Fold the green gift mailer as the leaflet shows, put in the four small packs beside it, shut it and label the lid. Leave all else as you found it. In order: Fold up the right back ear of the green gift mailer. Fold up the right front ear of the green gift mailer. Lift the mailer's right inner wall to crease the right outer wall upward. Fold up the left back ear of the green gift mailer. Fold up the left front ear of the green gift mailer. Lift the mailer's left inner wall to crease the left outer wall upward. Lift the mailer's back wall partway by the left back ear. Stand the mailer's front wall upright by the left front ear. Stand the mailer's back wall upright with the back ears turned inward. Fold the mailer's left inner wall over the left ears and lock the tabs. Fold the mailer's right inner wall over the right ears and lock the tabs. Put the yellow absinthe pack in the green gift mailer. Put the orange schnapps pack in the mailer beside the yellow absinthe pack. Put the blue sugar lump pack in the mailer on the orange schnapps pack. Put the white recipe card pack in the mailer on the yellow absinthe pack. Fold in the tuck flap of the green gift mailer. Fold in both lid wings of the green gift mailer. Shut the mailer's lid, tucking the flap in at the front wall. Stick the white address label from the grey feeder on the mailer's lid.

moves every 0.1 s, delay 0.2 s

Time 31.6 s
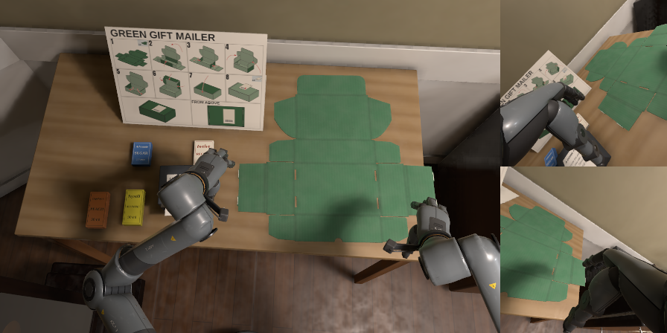C569 R589754308500600500539500592096t517487622i529606624m506607625r482607621e625737214 L475757338500600501462501407096t517513622i529394623m506393625r482393621e410770277

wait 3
Re501497499 Le499498497
R500501500e501494498 L500501500e498495494
Re501493497 Le497494493
Re501492497 Le497494493
Re501491496 Le497493492
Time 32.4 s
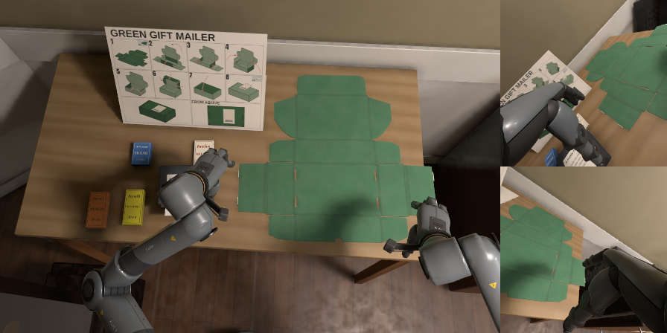C569 R589754308500600500539500592096t517487622i529606623m506607625r482607621e625736214 L475757338500600501462501407096t517513622i529394623m506393625r482393621e410769275

Re501489496 Le497491491
Re501488496 Le497490490
Re501488496 L500500499e497489489
Re501487496 Le497488488
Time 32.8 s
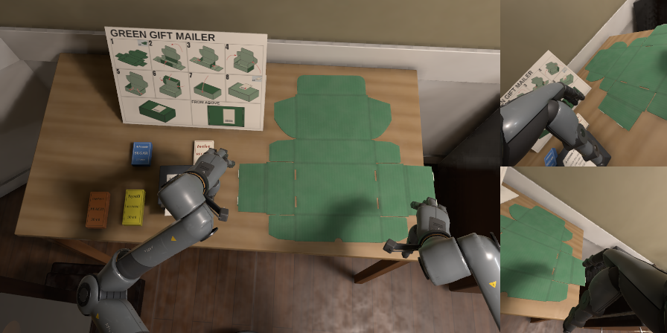C569 R589755308500600500539500592096t517487622i529606624m506607625r482607621e626732213 L475757338500600500462501407096t517513622i529394623m506393625r482393621e408766272

Re501486496 Le497487488
Re501486496 Le497487488
R499500499e501486496 Le497486489
Re500486496 Le497486489
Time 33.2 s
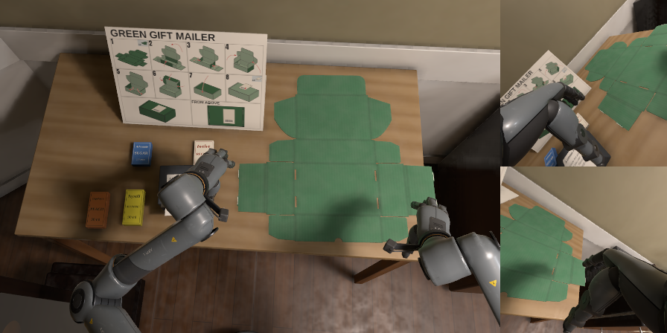C569 R589755308500600500539500592096t517487622i529606623m506607625r482607621e626726211 L475757338500600500462501407096t517513622i529394623m506393625r482393621e407760267

Re500487497 L500500499e498487489
R500500500e500488497 Le498487490
Re500489497 Le498488491
Re500490498 Le499489492
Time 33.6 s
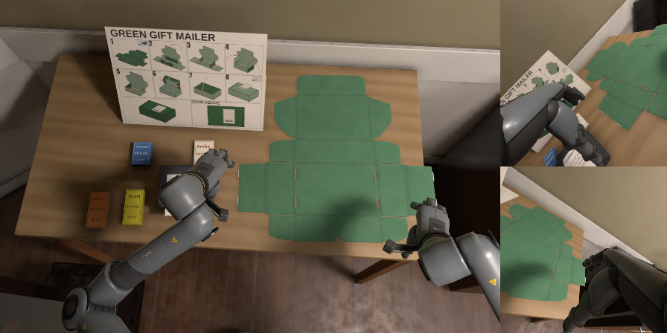C569 R589755308500600500539500592096t517487622i529606623m506607625r482607621e626720209 L475757338500600500462501407096t517513622i529394623m506393625r482393621e406754263

R500499500e500491498 L500499500e499490493
Re500492498 Le499491495
hold
R500499500e500496499 Le499496497
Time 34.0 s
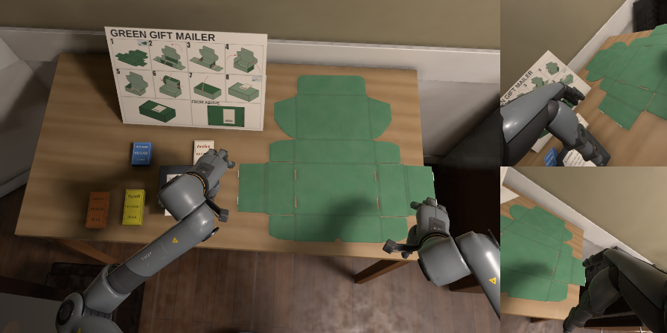C569 R589754308500600500539500592096t517487622i529606623m506607625r482607621e626716209 L475757338500600501462501407096t517513622i529394623m506393625r482393621e406749259

Re500497499 L500499500
hold
hold
hold
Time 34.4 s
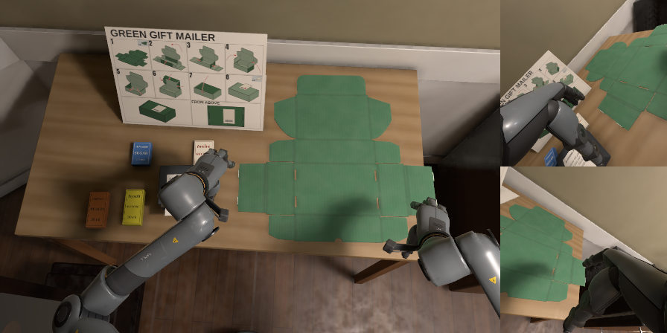C569 R589754308500600500539500592096t517487622i529606623m506607625r482607621e626714208 L475757338500600501462501407096t517513622i529394623m506393625r482393621e405747258

hold
B500500498
B500500492
B500500482
B500500469
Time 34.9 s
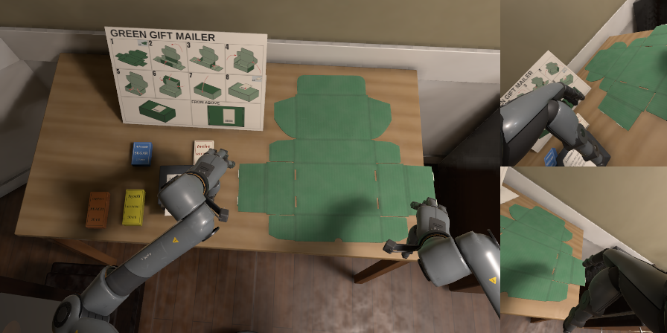C569 R589754307500600500539500592096t517487622i529606623m506607625r482607621e626714208 L475757338500600501462501408096t517513622i529394623m506393625r482393621e405747258

R502500499 B500500458
L502500499 B500500449
L502500499 B500500442
L501499500 B500500435
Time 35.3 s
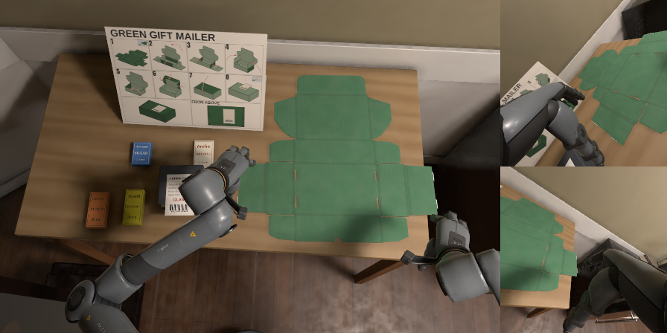C569 R600754298500600500548500588096t517487622i529606623m506607625r482607621e627714198 L490757340500600501453501412096t517513622i529394623m506393625r482393621e411747265

R500499499 B500500429
L501499500 B500500424
R501500499 B500500420
B500500418
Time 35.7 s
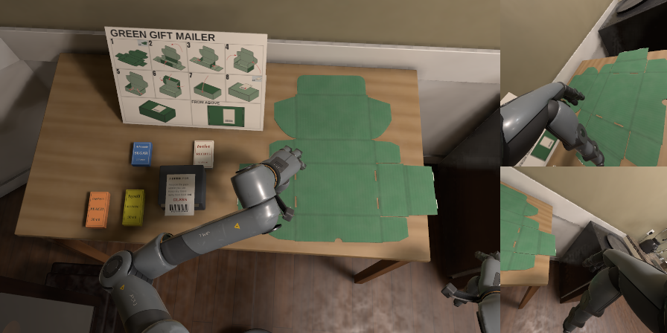C569 R620754276500600500564500577096t517487622i529606623m506607625r482607621e627714174 L520757338500600500437501423096t517513622i529394623m506393625r482393621e428747280

R500500499 L500500499 B500500418
B500500420
B500500423
B500500428
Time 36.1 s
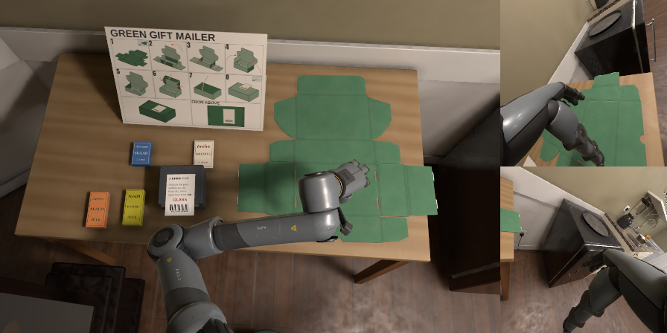C569 R638754244500600500581500559096t517487622i529606623m506607625r482607621e620714143 L556757329500600500420500440096t517513622i529394623m506393625r482393621e452747295

B500500434
B500500441
L499499501 B500500450
B500500459
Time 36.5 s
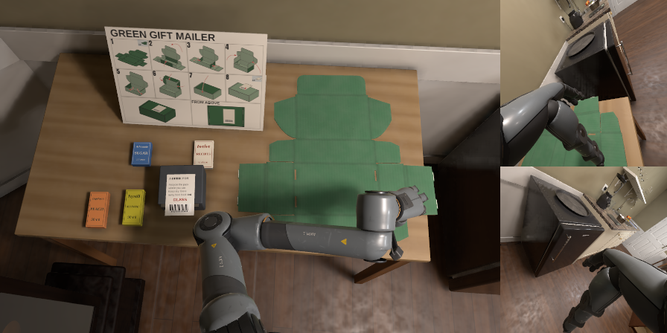C569 R646754213500600500591500541096t517487622i529606623m506607625r482607621e607714118 L584757313500600500409500458096t517513622i529394623m506393625r482393621e476747302

L499500501 B500500470
R500500502 B500500480
L499500501 B500500491
R499499502 L498500502 B504500504
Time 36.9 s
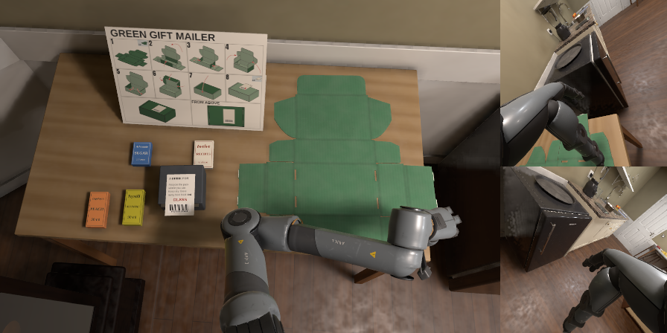C569 R648754196500600500595500530096t517487622i529606623m506607625r482607621e597714105 L597757303500600500405500469096t517513622i529394623m506393625r482393621e491747304

B514500518
L501501501 B526501534
R504503504 L503503502 B536502548
L503503503 B545502559
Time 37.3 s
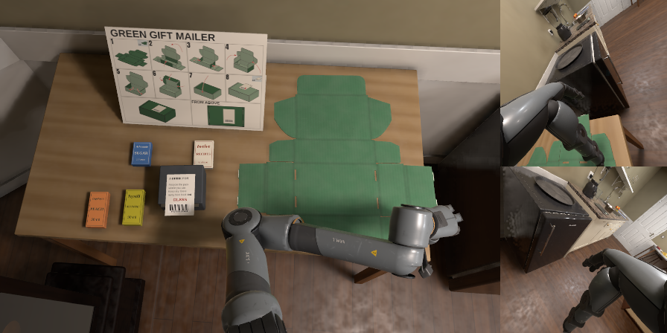C569 R650753201501600500595499532096t517487622i529606623m506607625r482607621e600714106 L597756306501600501406501467096t517513622i529394623m506393625r482393621e492747305

B552503566
L499501502 B556504571
R499499501 B558504575
B557504572
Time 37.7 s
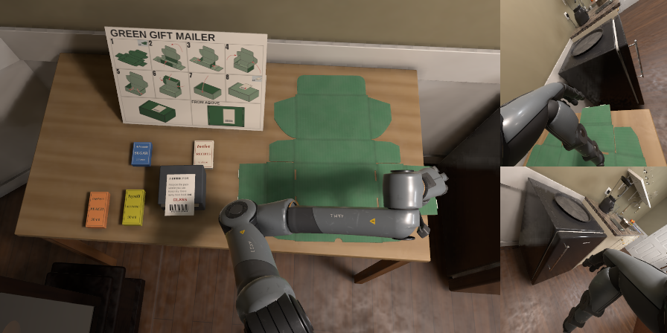C569 R665754237500600500587500549096t517487622i529606623m506607625r482607621e629714131 L593757330500600501413501450096t517513622i529394623m506393625r482393621e490747309

B554504567
B549503561
B541502550
L499498498 B532502538
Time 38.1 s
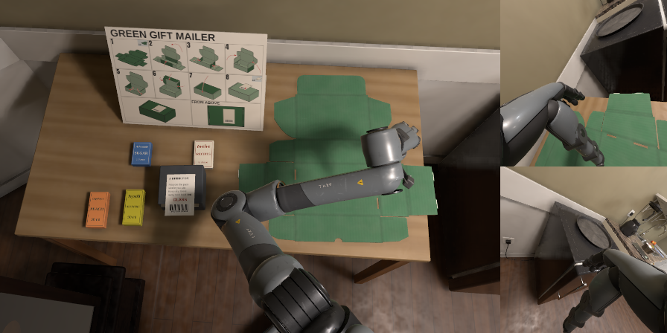C569 R673755282500600500575500567096t517487622i529606623m506607625r482607621e661714171 L582757358500600500426500433096t517513622i529394623m506393625r482393621e486747314

R499498497 B521501526
L500498497 B509501511
R500498496 B501501506
R499498495 B499501515
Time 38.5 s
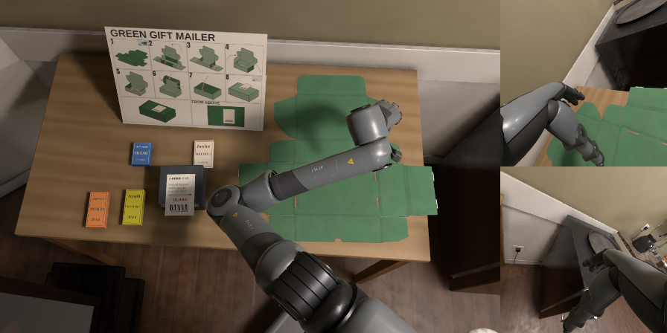C569 R673755304500600499567500574096t517487622i529606623m506607625r482607621e675714197 L575757370500600500434500425096t517513622i529394623m506393625r482393621e483747317

R499499498 B499501530
L499501502 B500501545
R499501504 L498502503 B500501556
R498500502 B500501563
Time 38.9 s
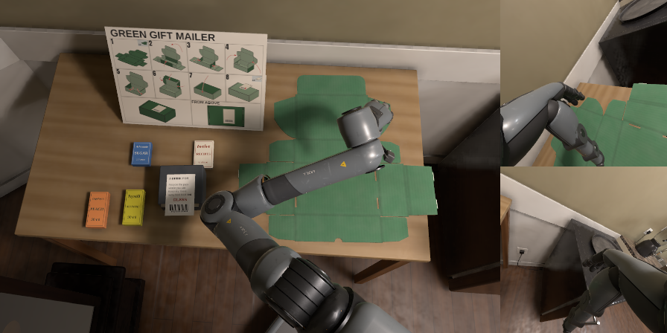C569 R669754309500600500563500577096t517487622i529606623m506607625r482607621e676714202 L568756370500600501438501422096t517513622i529394623m506393625r482393621e480747315

B500501569
R499499499 L499499498 B500501574
B500501577
B499501579
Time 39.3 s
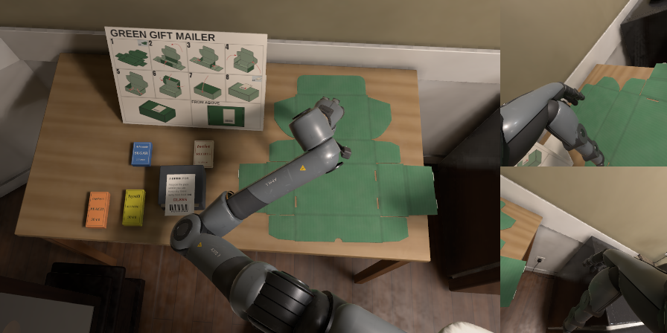C569 R649754331500600500547500588096t517487622i529606623m506607625r482607621e677714225 L538757372500600501454501411096t517513622i529394623m506393625r482393621e464747301

L499500501 B499501578
B500501575
B500501570
B499501562
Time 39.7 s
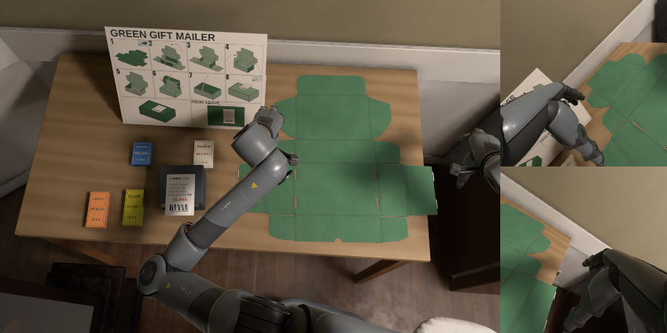C569 R621754352500600500526500597096t517487622i529606623m506607625r482607621e672714255 L503757365500600500475501403096t517513622i529394623m506393625r482393621e448747279

L501500500 B499501552
R501499499 B499501542
L502499500 B499501531
R502500499 B500501518
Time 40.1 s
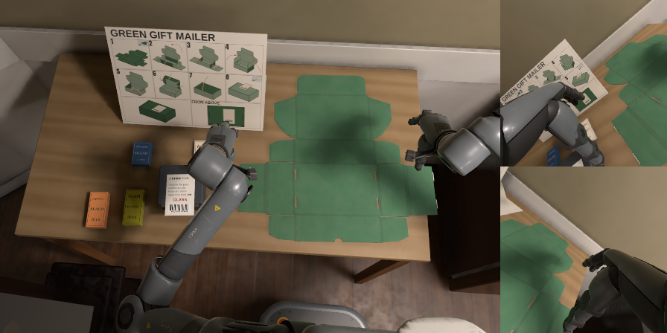C569 R596754362500600500508500600096t517487622i529606623m506607625r482607621e664714278 L478757355500600501493501400096t517513622i529394623m506393625r482393621e438747259

hold
L502500501
R502500500
hold
